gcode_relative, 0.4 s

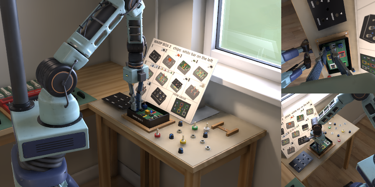R 409 290 863, 0 1 -100, 95 30 0, 15. Base. Camera -163 -1256 1650, 33 85 -41, 93 -36 0

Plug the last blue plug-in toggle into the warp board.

G91 G1 X-0.1 Y0.1 Z-12.9 A0.0 B0.0 C0.0 S7.8
